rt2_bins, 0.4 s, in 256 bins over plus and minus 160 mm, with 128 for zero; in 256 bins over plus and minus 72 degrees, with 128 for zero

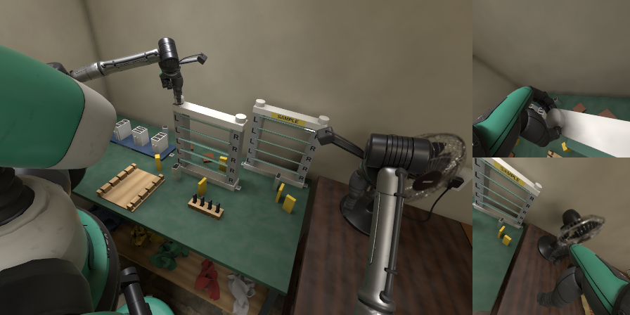R 599 -174 361, 1 -2 -100, 96 27 1, 66, tips 15 6 125, 23 87 126, 6 87 126, -10 40 66, -21 39 60. L 474 502 349, 8 3 -100, -31 -95 -5, 31, tips 15 -23 124, 24 -70 125, 7 -69 125, -10 -43 56, -22 -42 51. Base. Camera 159 -280 721, 50 61 -62, 82 -57 10

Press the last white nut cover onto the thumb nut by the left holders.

0 128 128 128 128 128 128 81 128 128 128 128 128 128 128 128 128 128 128 128 128 128 128 128 128 126 128 128 128 213 130 117 122 127 134 126 127 134 126 128 128 128 128 128 128 128 128 128
